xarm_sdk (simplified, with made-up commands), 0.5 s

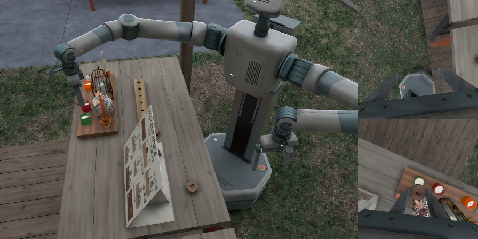R 732 -539 181, -1 1 -100, -44 -90 0, 49. L 464 349 146, 0 2 -100, 74 -67 -1, 128. Base. Camera 1237 485 1065, -56 -45 -70, -63 77 2
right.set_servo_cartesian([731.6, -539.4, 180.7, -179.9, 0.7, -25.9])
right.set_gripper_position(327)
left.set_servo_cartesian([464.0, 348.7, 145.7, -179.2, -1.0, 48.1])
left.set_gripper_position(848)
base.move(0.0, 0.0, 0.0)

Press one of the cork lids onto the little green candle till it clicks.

right.set_servo_cartesian([737.2, -545.6, 110.0, -179.9, 0.1, -25.4])
right.set_gripper_position(262)
left.set_servo_cartesian([462.5, 349.0, 146.0, -179.0, -0.9, 48.0])
